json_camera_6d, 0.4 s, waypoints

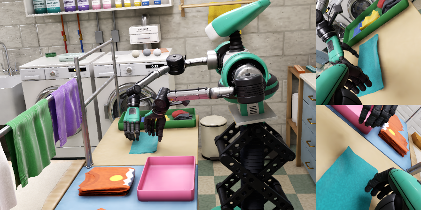R -98 147 1755, 8 96 28, -10 29 -95, 48, tips 15 15 124, 21 78 126, 4 79 126, -13 79 122, -28 81 109. L 0 130 1559, -4 96 27, 25 27 -93, 48, tips 15 -15 125, 21 -78 126, 4 -79 125, -13 -79 122, -27 -81 109. Base. Camera 675, -8 -95 -29
{"right": {"position": [-0.098, 0.147, 1.755], "rotation": [0.992, -0.049, -0.116, -0.097, 0.291, -0.952], "gripper": 0.048, "thumb": [0.015, 0.015, 0.124], "index": [0.021, 0.078, 0.126], "middle": [0.004, 0.079, 0.126], "ring": [-0.013, 0.079, 0.122], "little": [-0.028, 0.081, 0.109]}, "left": {"position": [0.000, 0.130, 1.559], "rotation": [0.967, -0.031, 0.254, 0.253, 0.266, -0.930], "gripper": 0.048, "thumb": [0.015, -0.015, 0.125], "index": [0.021, -0.078, 0.126], "middle": [0.004, -0.079, 0.125], "ring": [-0.013, -0.079, 0.122], "little": [-0.027, -0.081, 0.109]}, "base": [0.000, 0.000, 0.000]}

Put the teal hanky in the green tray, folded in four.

{"right": {"position": [-0.099, 0.147, 1.755], "rotation": [0.992, -0.049, -0.116, -0.097, 0.291, -0.952], "gripper": 0.048, "thumb": [0.015, 0.015, 0.124], "index": [0.021, 0.078, 0.126], "middle": [0.004, 0.079, 0.126], "ring": [-0.013, 0.079, 0.122], "little": [-0.028, 0.081, 0.109]}, "left": {"position": [0.011, 0.149, 1.566], "rotation": [0.958, -0.091, 0.271, 0.286, 0.302, -0.909], "gripper": 0.048, "thumb": [0.015, -0.015, 0.125], "index": [0.021, -0.078, 0.126], "middle": [0.004, -0.079, 0.125], "ring": [-0.013, -0.079, 0.122], "little": [-0.027, -0.081, 0.109]}, "base": [0.000, 0.000, 0.000]}
